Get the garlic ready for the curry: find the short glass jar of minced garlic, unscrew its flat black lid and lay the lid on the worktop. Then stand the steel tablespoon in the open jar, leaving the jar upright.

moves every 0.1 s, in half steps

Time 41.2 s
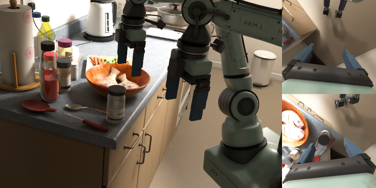C527 R502604485500600500543500410094e572554510 L534598418500600500543500410094e605555399

hold
R500502500500510500500 L499502506504496500500
R500504500500524500500 L497508517509490501500
R500508500500546500500 L493516535520476502500
R500510500500566500500 L489526559532462505500
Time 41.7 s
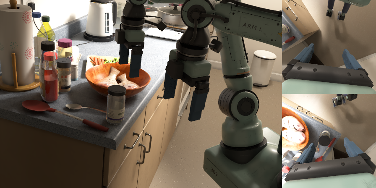C527 R502605485500600500528500404094e572554510 L534600422499600507551506414094e605555398

R500516500500582500500 L485536582544446507500
R500520500500588500500 L482542600555436509500
R500522500500592500500 L478546610562428508500
R500522500500592500500 L474546614565424507500
R499522502500592500500 L472546613567422508500
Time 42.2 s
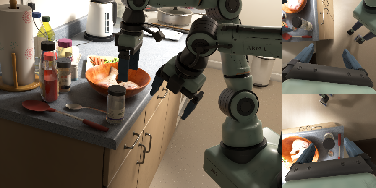C527 R502609485500600500465500406094e572554510 L529609443482589541582537456094e611554395

R496520502500592500500 L471544610567422508500
R493518505500594500500 L471542610567424508500
R489516507500596500500 L470540608567424508500
R487512506500586500500 L474536593558432508500
R487510506500568500500 L480530571544444507500
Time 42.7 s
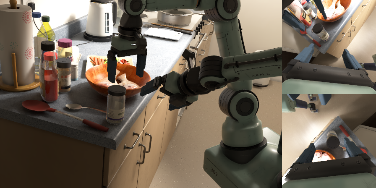C527 R500612486500600500415500448094e571555510 L524617465450563559585547522094e614554395

R490506506500552500500 L485524554535456507500
R491506504500544500500 L487522543529464505500
R491506504500544500500 L486524540530464504500
R490506506500558500500 L481528554539454504500e418534494
R486508508500574500500 L474532568550442506500e389546521
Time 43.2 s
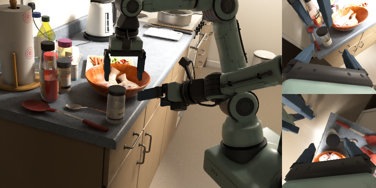C527 R498614487500600500401500483094e570555510 L520623475430548554571539558094e604557393

R483510509500586500500 L466538575560432509500e364562556
R482512511500592500500 L456546565563426511500
R482510511500594500500 L449550544559430511500
R485508510500594500500 L447548525552436509500
R489506507500580500500 L456540509540452507500
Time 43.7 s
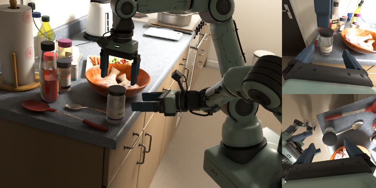C527 R495616489500600500412500547094e567556510 L510633487407525528532509594094e577573408

R494506503500562500500 L467530502529466505500
R496504502502538501500 L482518499516480505500
R497502501502522501500 L489508498508490502500
L496502500
hold
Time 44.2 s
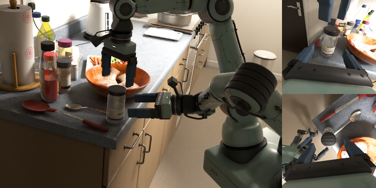C527 R494616489500600500426500567094e566556510 L507636487404521519520500598094e570580415

hold
hold
R500504500500504500482 L493502500500500500484
R500508500500510500500 L485504503
R500516500500516500500 L466508506
R500524500500522500500 L451512509
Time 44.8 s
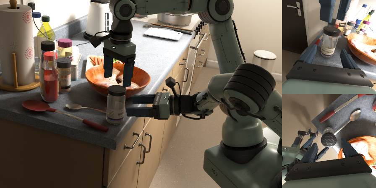C527 R494617489500600500429500570076e566556510 L505637487404521519520500598078e569581415

R500532500500524500500 L436516511
R500536500500526500500 L428518514
R503536499500526500500 L428518514
R503532499500526500500 L433516512
R500524500500522500500 L450512510
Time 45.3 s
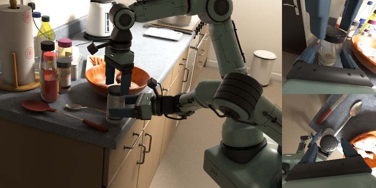C527 R494624489500600500443500582076e566557510 L491640490404521519519500598078e565588418

R500516500500518500500 L466508506
L482504503
R500504500
hold
hold
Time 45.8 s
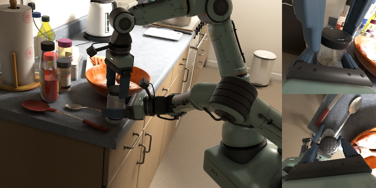C527 R494626489500600500450500586076e565557510 L486641491404521519520500598078e563590419

R500500500500500500460 L500500500500500500460
R500500500500500500460 L500500500500500500460
R501500498500500500460 L500500500500500500460
R500500500500500500490 L500500500500500500490
R500500500500500500490 L500500500500500500490
R500500500500500500490 L500500500500500500490
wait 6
R500500500500474500500 L500500500500504500500
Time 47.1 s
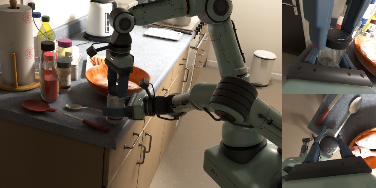C527 R494627489500600500449500586060e565557510 L486641491404521519520500598061e563590419

R500500500500444500500 L502500501500508500500
R500498500500404500500 L501500505500516500500
R499498502500372500500 L502500508500526500500
R500498500500356500500 L502500508502530501500
R500498500500354500500 L503500506500526500500
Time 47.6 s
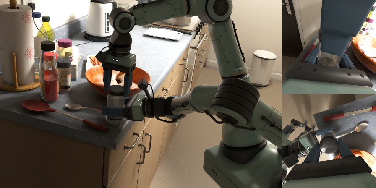C527 R494626489500600500405500531060e565557510 L486641492407521529530500595061e563590416

R500498500500358500500 L501500505500522500500
R501498503500360500500 L503500506500520500500
R499498502500360500500 L503500506502520501500
R500498500500360500500 L504500505502520501500
R500498500500358500500 L502500504502520501500
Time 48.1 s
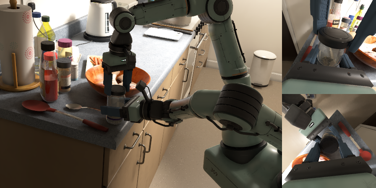C527 R494626489500600500424500435060e566557510 L487641493412521543543500590061e563590409

R500498500500358500500 L504500505500520500500
R500498500500358500500 L504500505500520500500
R500498500500360500500 L504500505500522500500e501506475
R500498500500360500500 L504500505502522501500
R500498500502360501500 L504500505502522501500
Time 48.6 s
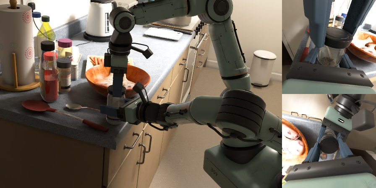C527 R494626489500600499515500401060e566557510 L487641494419521555557500582061e564591404

R500498500502358501500 L504500505500520500500
R500498500500358500500 L504500505500520500500
R500498500500358500500 L504500505500520500500
R500498500500360500500 L504500505500520500500
R500498500500360500500 L504500505500520500500
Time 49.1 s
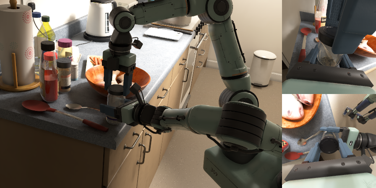C527 R494626489500600500592500461060e566557510 L488641495428521567568500573061e563595398

R500498500500360500500 L504500505500520500500
R500498500500358500500 L504500505500520500500
R500498500500358500500 L504500505500520500500
R500498500500358500500 L504500505500522500500
R500498500500358500500 L505500503500522500500
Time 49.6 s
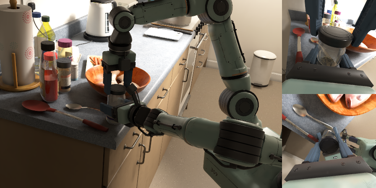C527 R494626489500600500581500558060e565557510 L489641496439521577578500562061e562602392

R499498497499360502500 L505500503500520500500
R501498498500360500500 L503500502500520500500
R500498500500368500500 L505500503500518500500
R500498500500382500500 L503500502500516500500
R500490500500420500500 L502500501500512500500
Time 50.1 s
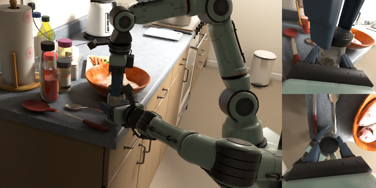C527 R494625489500600500501500600060e565557510 L490641496450521584586500551061e560611387

R500484500500458500500
hold
R502492501
hold
hold
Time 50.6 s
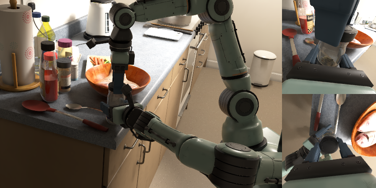C527 R494623489500600500489500599060e566557510 L490641496452521585587500549061e560614386

R500500500
hold
R497498501500510500500
R497494501500530500500
R491490508500558500500
R483486518500588500500
R466486536500610500500
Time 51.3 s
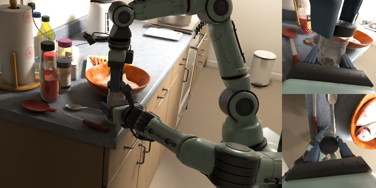C527 R493622490500600500517500599060e565557510 L490641496452521585587500550061e560614386

R447488552500620500500
R429490567500624500500 L500496500500498500500
R420494579500624500500e433538505 L499492497500494500500
R416500581502624501500e424548507 L497482494500488500500
R416508578502624501500e423554506 L495470488500480500500
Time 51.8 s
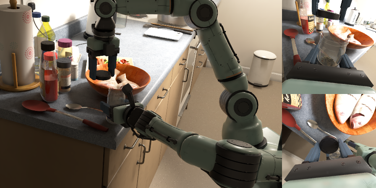C527 R479620504500600500587500549060e554563510 L490640496449521584585500552061e560610386

R421526565500624500500 L492464474500470500500
R430546550500624500500 L490462457500464500500e536388525
R440568532500624500500 L487472435500458500500
R451586518502624501500 L485482418500456500500
R465596512502614501500 L486490409500458500500
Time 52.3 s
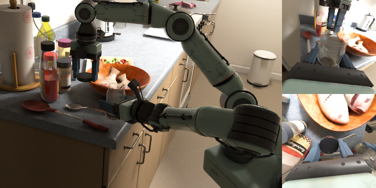C527 R465630514501600500592499462060e539575510 L488634486430521568570500572061e567590390

R477598517502594501500 L486496409500462500500
R488592521502566501500 L488500424500470500500
R497580526500536500500 L493502445498478499500
R502566524 L496502467498486499500
R503550518499504502500 L498500483
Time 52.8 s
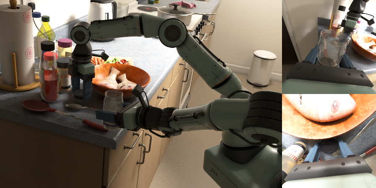C527 R462648518501600500566500425060e535579511 L485634472417521552553500585061e572584389

R503536511 L500500493500496500500
R501522505
R499512502
hold
hold
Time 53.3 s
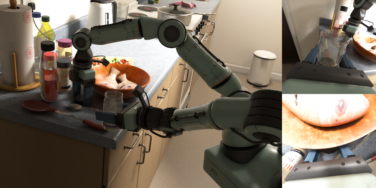C527 R462653520500600500565500424060e535580512 L485634471416521551552500586061e573583389

R500502500500500500510
hold
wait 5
R500496500
R500488500
R500478500
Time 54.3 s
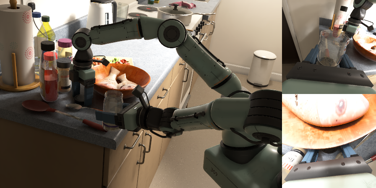C527 R462653520500600500565500424070e535580512 L485634471416521551552500586061e572583389

R501470498500502500500
R499450497498510503500
R501428494496520507500
R508410486495536513500
R520404473493548517500
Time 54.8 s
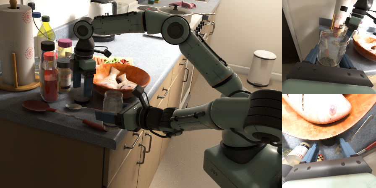C527 R462641519496600498557501418070e539576511 L485634471416521551552500586061e572583389

R539420453492554521500
R559444434493558524500
R577474418495558525500
R589496413496558523500
R585508424498558524500
